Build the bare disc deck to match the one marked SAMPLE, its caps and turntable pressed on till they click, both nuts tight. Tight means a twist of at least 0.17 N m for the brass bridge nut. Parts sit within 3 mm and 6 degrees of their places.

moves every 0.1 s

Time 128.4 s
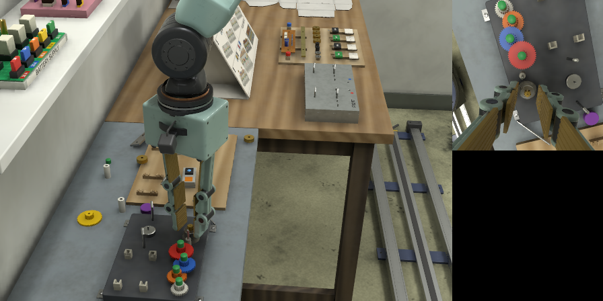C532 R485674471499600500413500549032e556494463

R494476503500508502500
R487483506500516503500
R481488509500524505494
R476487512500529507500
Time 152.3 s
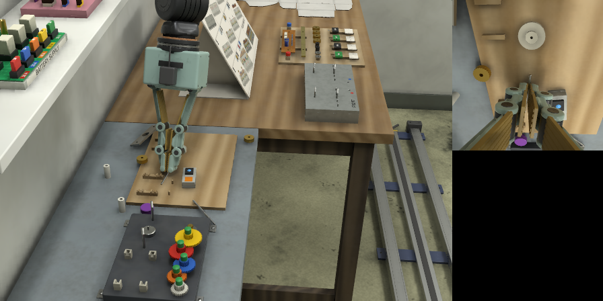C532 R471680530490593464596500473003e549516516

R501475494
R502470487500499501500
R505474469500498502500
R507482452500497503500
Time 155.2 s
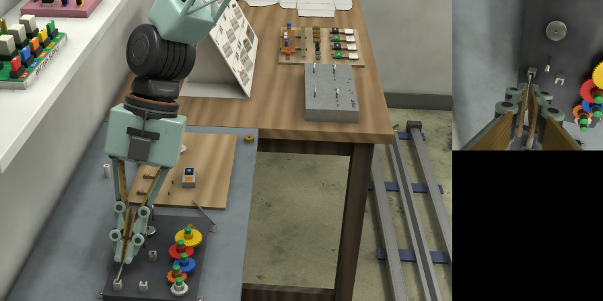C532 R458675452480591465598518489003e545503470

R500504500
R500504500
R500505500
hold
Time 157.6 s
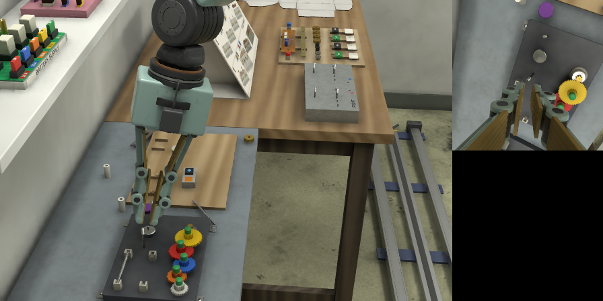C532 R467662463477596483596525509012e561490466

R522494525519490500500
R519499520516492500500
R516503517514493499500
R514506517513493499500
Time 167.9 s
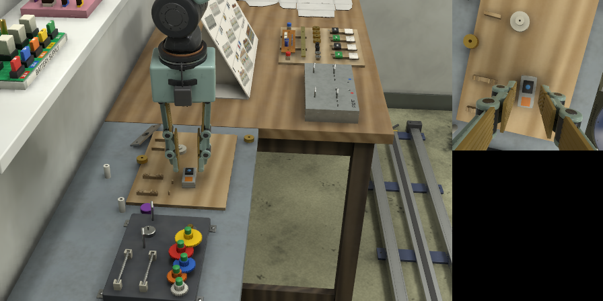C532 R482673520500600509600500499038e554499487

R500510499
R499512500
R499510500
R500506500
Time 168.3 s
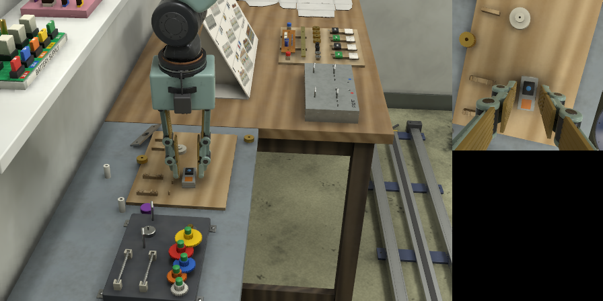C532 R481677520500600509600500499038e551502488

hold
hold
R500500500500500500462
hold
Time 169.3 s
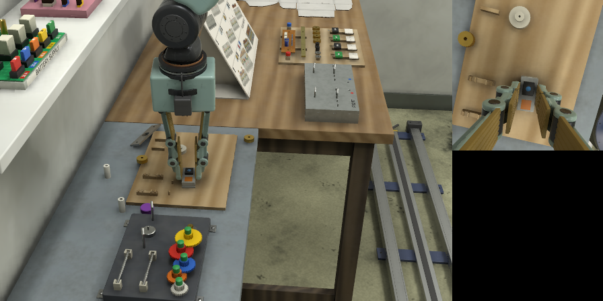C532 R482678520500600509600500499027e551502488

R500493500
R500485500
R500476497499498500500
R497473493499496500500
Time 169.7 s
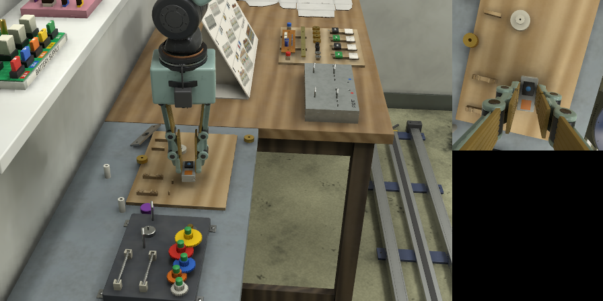C532 R482672520500600509600500500027e555499486

R495477481499490500500
R491483469499482499500
R488485456499474499500
R485483447499470499500
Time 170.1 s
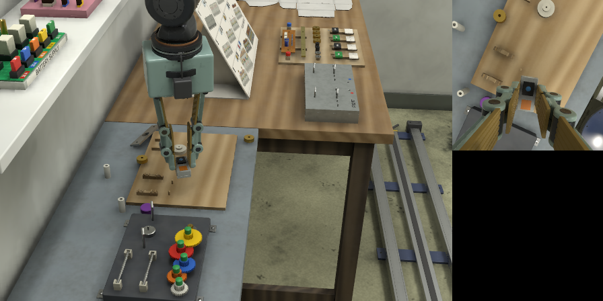C532 R478664507498600508597500526027e558494478

R484482444498468500500
R484485444498467500500
R485493445497468500500
R485500444498468500500
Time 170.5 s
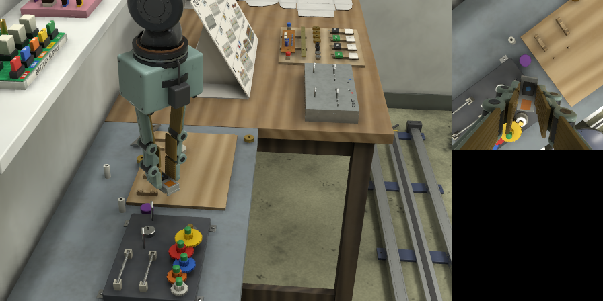C532 R471658483495600507573499568027e559491465

R484506444498468501500
R484510443498468501500
R485512445498469501500
R487513450498471502500
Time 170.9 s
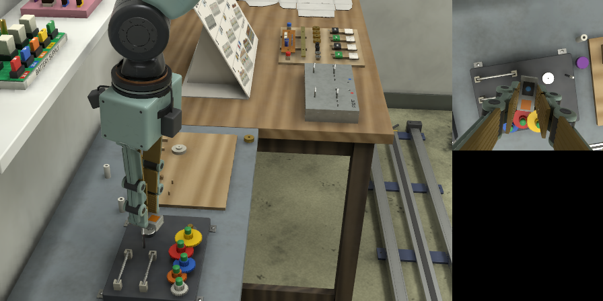C532 R465661459493600504534498594027e555494454

R490512463498478502500
R493512477498486502500
R496515489498493501500
R499517497
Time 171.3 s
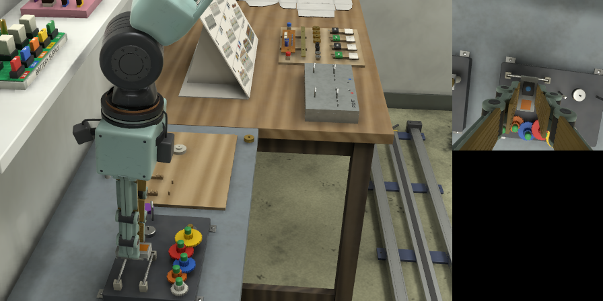C532 R462666448491600502511499599027e551497449

R500513500
R500507501
hold
R500502501
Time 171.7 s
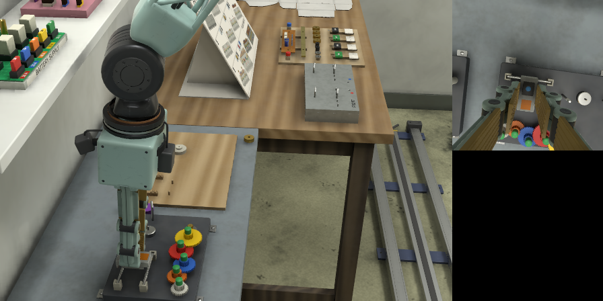C532 R462670448491600501511500599027e549499449

hold
hold
R501501500
R501503500
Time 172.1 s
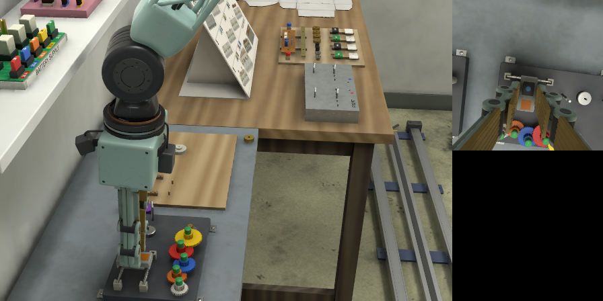C532 R462671448491600501511500599027e549499449

R500504500
R500505500
R500504500
R500504500
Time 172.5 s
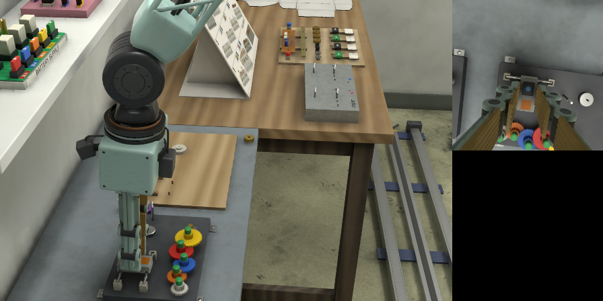C532 R462673448491600501511500599027e548500449

R500504500
R500505500
hold
hold
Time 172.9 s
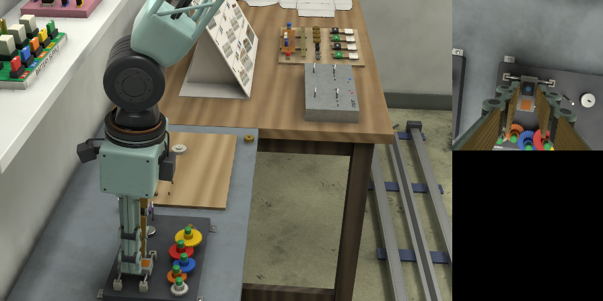C532 R462674448491600501511500599027e547500449

hold
hold
hold
hold
R500500500
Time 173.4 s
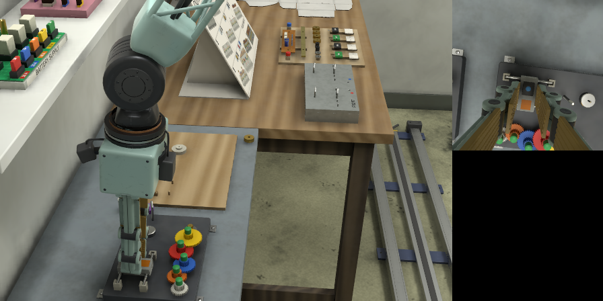C532 R462674448491600501511500599027e547501449

hold
R500500500500500500510
R500500500500500500509
hold
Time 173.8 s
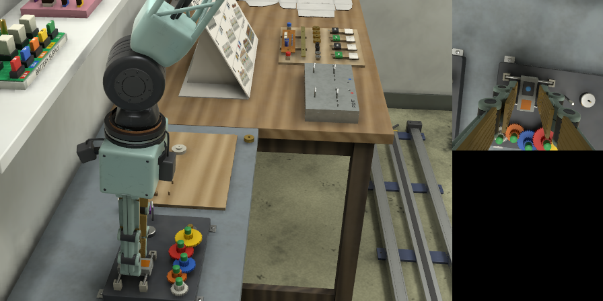C532 R462674448491600501511500599036e547500449

hold
R500496500
R500489500
R500480502
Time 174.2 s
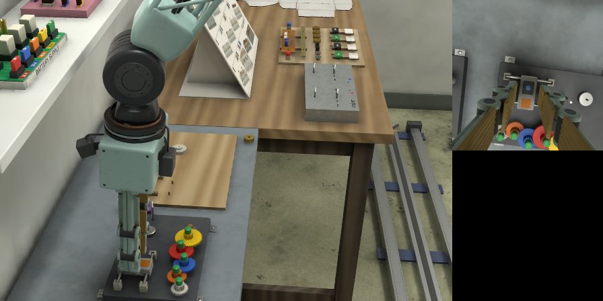C532 R462671448491600501511500599036e548499449

R501471506500501500500
R502473518500503500500
R504484536500504499500
R506497551500505499508
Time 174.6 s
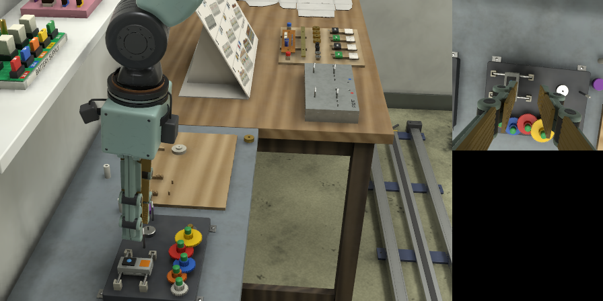C532 R463662456490600501514500599036e554494454

R507500560500507499500
R508498563500507500500
R508500564501507500500
R508500562502507499500
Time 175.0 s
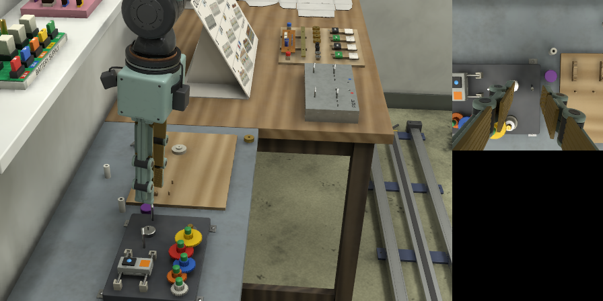C532 R467661485491600501525501597044e556494468

R507501561502507499500
R507504560502507500500
R508507561502507500500
R507511561502507500500
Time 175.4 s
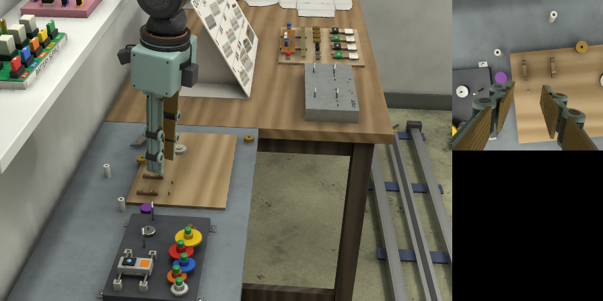C532 R469663508491600501533502594044e557496482

R507513562502507499500
R508512563502507500500
R508512563502507500500
R507511558502507500500
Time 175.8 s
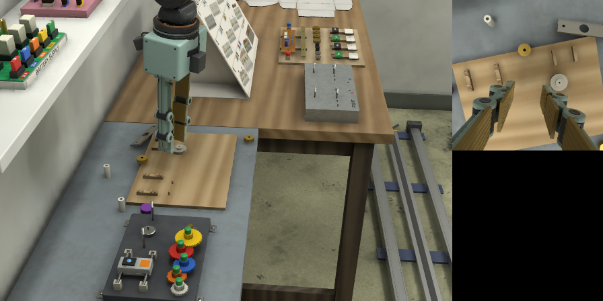C532 R473668538492600502544502590044e556501497

R505510549502506500500
R504510534503504500500
R502512517503502500500
R500512505
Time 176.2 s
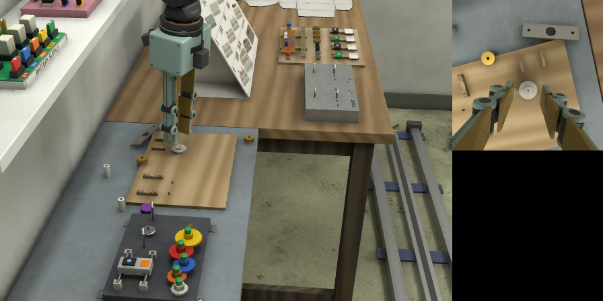C532 R474673550492600503549501587044e555506506

R500510501
R500506499
hold
hold
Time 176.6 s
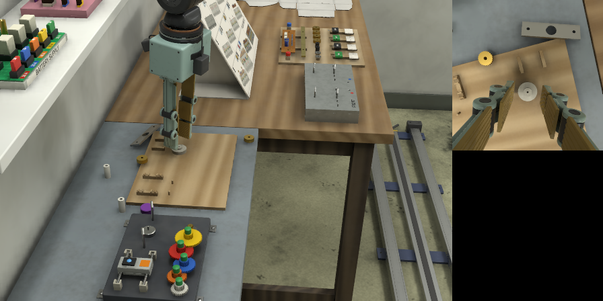C532 R474675550493600504549500587044e553507506

R500500500
hold
R500501500
R500503500
R500507500
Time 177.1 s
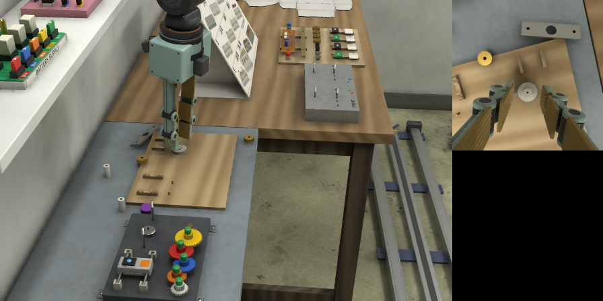C532 R474676550492600505549500587044e553507506

R500512500
R500512500
R500509500
R500505500
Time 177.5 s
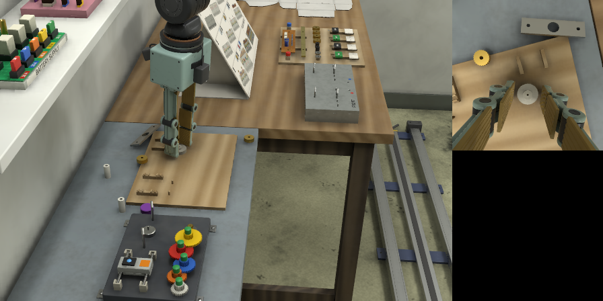C532 R475680550493600504549500587044e551509507

hold
hold
R500499500500500500460
R500500500500500500460
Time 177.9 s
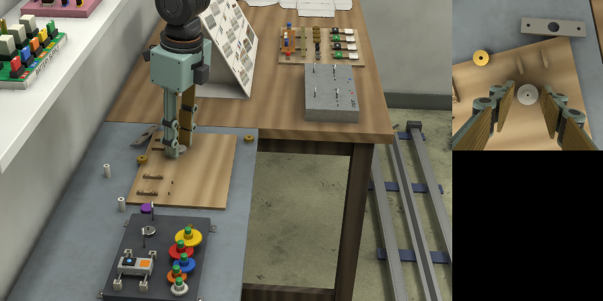C532 R474680550493600504549500587041e551510508

R500500500500500500460
R500500500500500500465
hold
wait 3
R500493500
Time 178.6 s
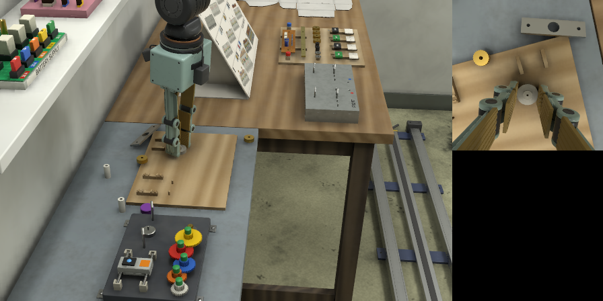C532 R474680550493600505549500587032e551510508

R500485500
R500476496500501500500
R498474488500502500500
R496479471500504499500
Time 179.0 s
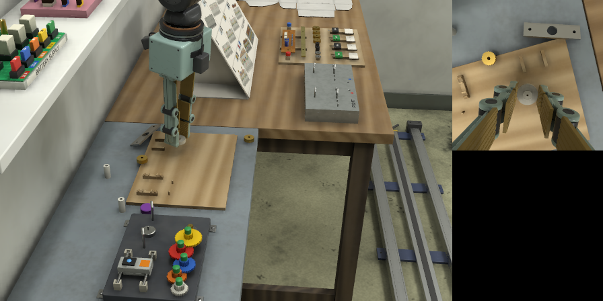C532 R474672548492600505550500587032e555505504

R494489455500506499500
R492494444500508499500
R492493439499509500500
R492493438499509500500
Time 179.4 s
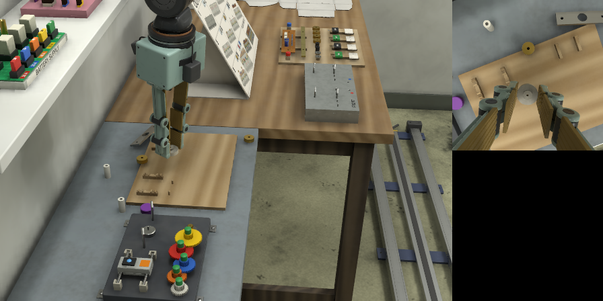C532 R471668526493599507559499580032e555500490

R493493438498509499500
R492493438498509499500
R492493438498509499500
R492492438498508500500
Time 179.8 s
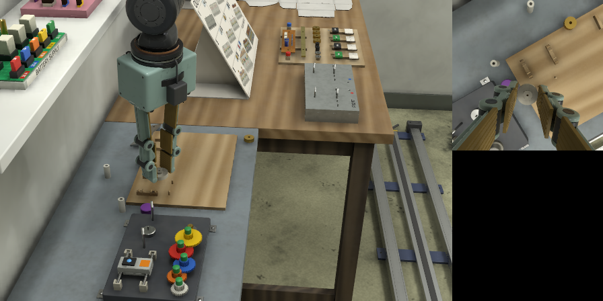C532 R468664499494599508570498571032e554497474

R493493440498508500500
R494496448498508500500
R495500460498506500500
R497508477
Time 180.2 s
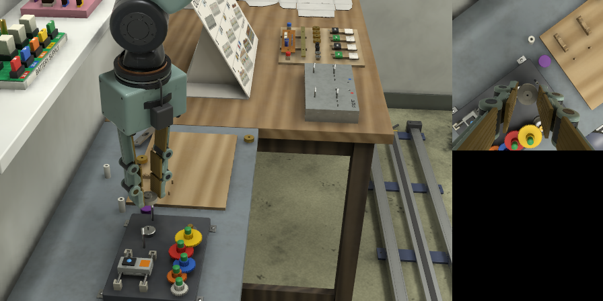C532 R465662477495599509578498563032e553495461

R499516491498501500500
R499521499
R500520500
R500514500
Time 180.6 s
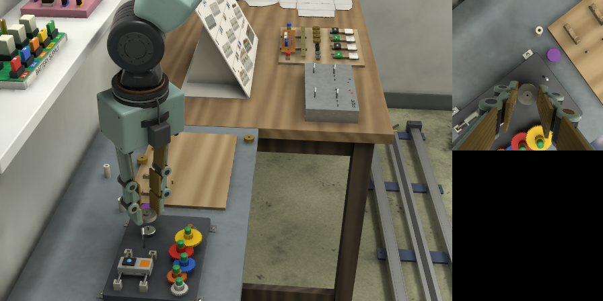C532 R465670474495600508578499562032e549499461

R500508500
hold
R500500500
hold
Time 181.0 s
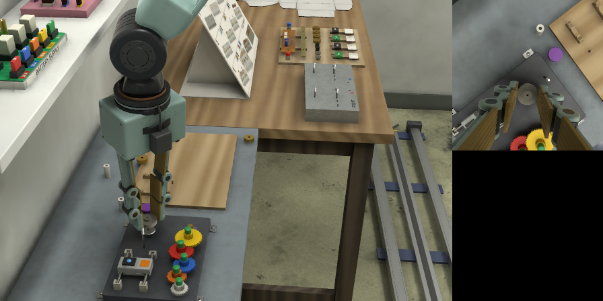C532 R465672474495600508578499562032e548500461

hold
R500501500
R500503500
R500505500
R500505500
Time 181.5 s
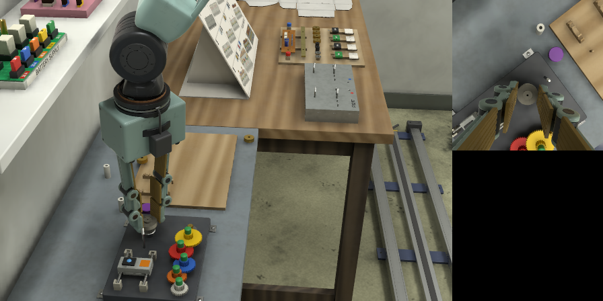C532 R465673474495600508578499562032e547501461

R500505500
R500505500
R500506500
R500506500
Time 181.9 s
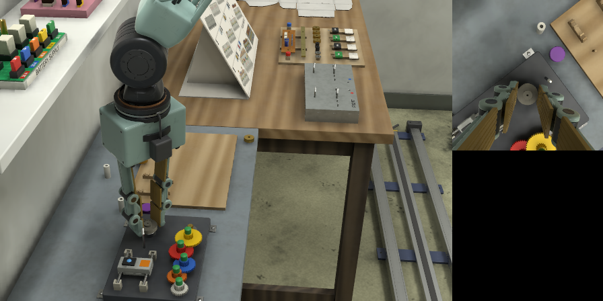C532 R465676474495600508578499562032e546502461

R500506500
R500505500
R500508501
R500510501
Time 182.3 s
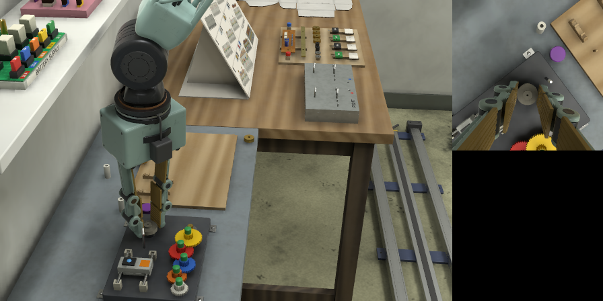C532 R465676474495600507578500562033e545502461

hold
R500508500
R500506500
R500504500
R500502500
R500500500
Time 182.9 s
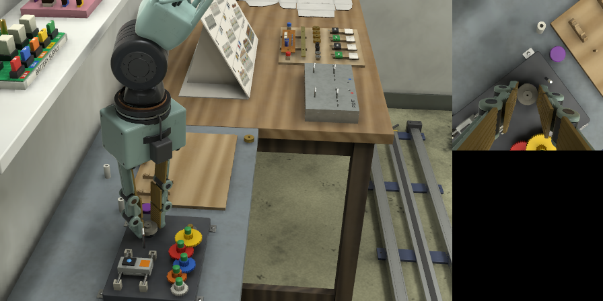C532 R465676474495600508578499562032e545502461

R500499500
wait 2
R500499500499500500510
R500499500499500500509
R500499500500500500500
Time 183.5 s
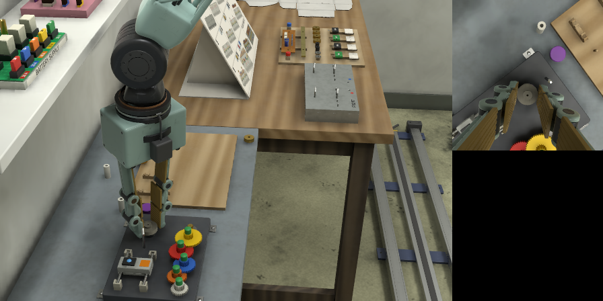C532 R465676474495600507578500562033e545502462

hold
hold
hold
R500496500
R500489500
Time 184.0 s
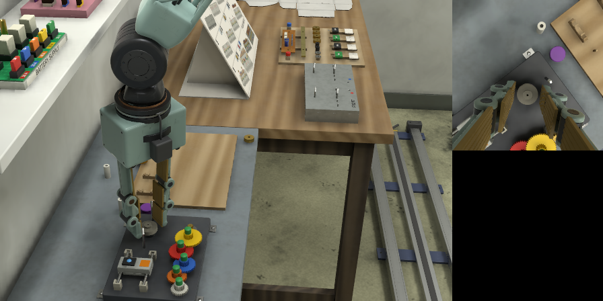C532 R465675474495600507578500562042e546502462

R499479501500499500500
R497469504500498501500
R493469511501493502481
R486480521502487503500
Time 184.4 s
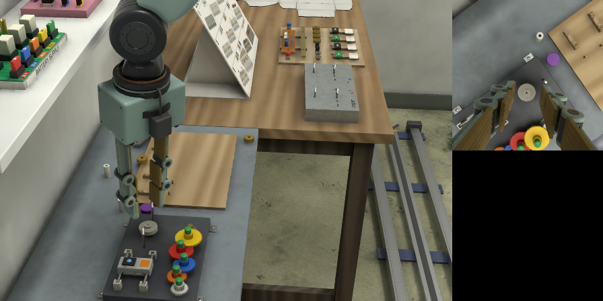C532 R463664476493599507575501566042e552496462

R479494529503482505500
R477503532503479506500
R477509532504479506500
R477517532506480507500
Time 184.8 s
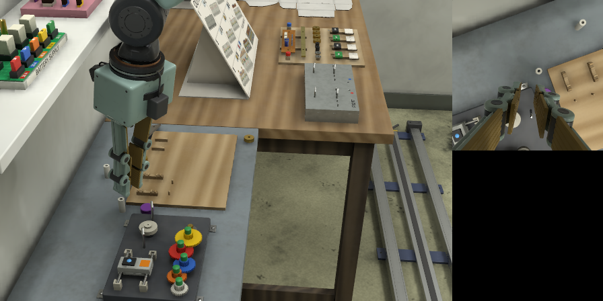C532 R454664489484598508553502585023e551498469

R482519526505483506500
R489516517504489504500
R494512509503495503500
R498509503
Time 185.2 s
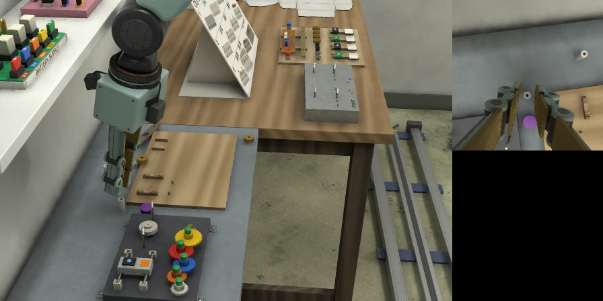C532 R449670497478597509537500593023e547502473

R500507501
hold
hold
hold
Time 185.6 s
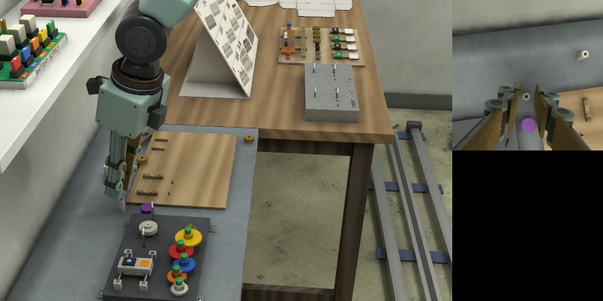C532 R449672497476597510537500593023e546503473

R500503500
R500507500
R500512500
R500515499
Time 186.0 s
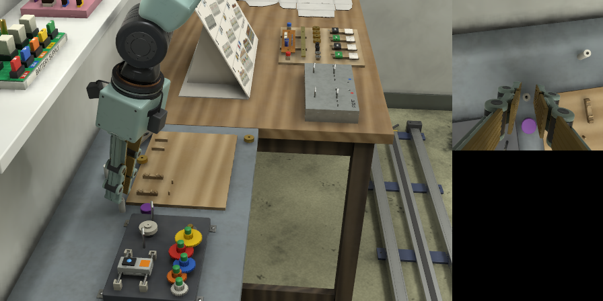C532 R449675497476597510537500593023e545504474

R500513499
R500509500
hold
R500502500
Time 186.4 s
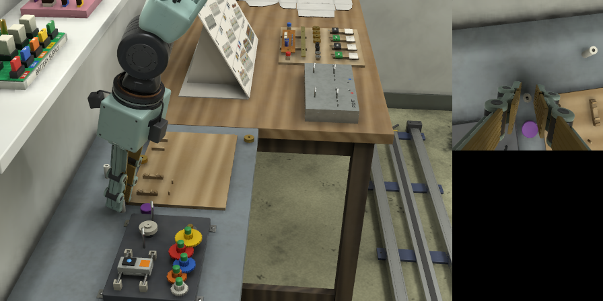C532 R448679497476597510537500593023e542506474

R500500500
R500500500500500501477
hold
hold
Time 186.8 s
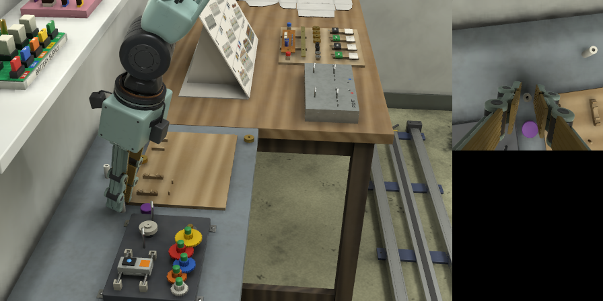C532 R449679497475596510537500593019e542506474

hold
hold
hold
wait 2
R500493500
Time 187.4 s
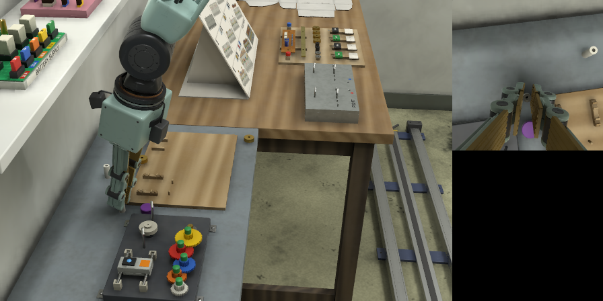C532 R449679497475596510537500593012e542506474

R500484500
R501474499500498499500
R501470497499496498500
R504475490499491498500
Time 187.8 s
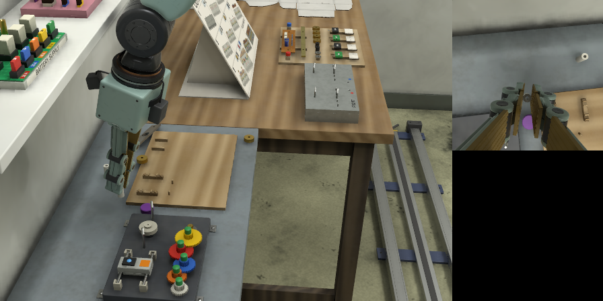C532 R449668496476597508533500594012e548501473

R507487484500484498500
R510494478500477498500
R512494474499473497500
R512493472498472498500
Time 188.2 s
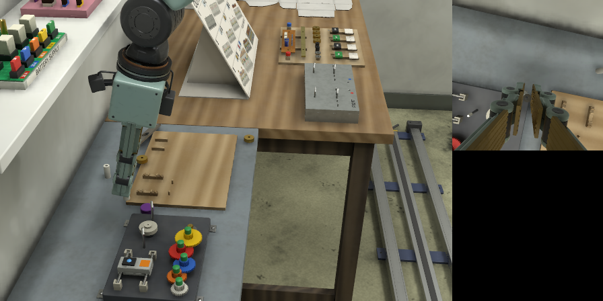C532 R453664486477597501498498600012e553497471

R512493472498472498500
R513492471498471499500
R513493470497470499500
R513493471497470500500
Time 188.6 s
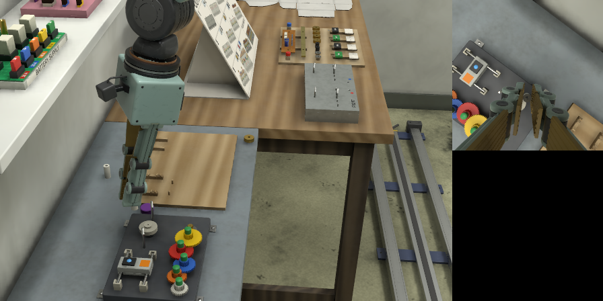C532 R459661474479597491457499590012e556494468

R512493472497471501500
R512494475497474502500
R508499482497482501500
R504504489497489500500
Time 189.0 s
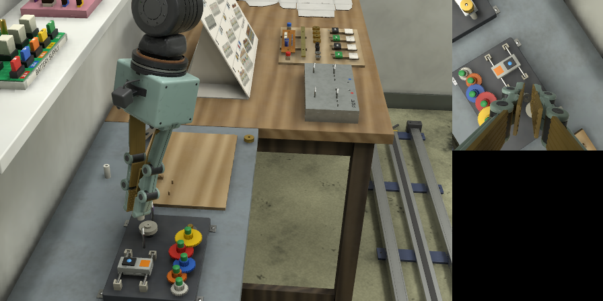C532 R463660465481597483430499572012e559492467

R502507495498495500500
R501506499
hold
R500501500
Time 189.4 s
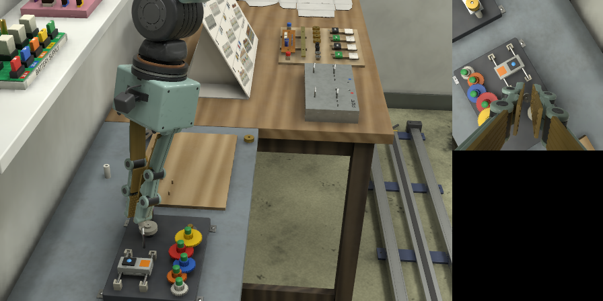C532 R463662464481596481428500570012e558493467

hold
hold
R500501500
R500503500
R500504500
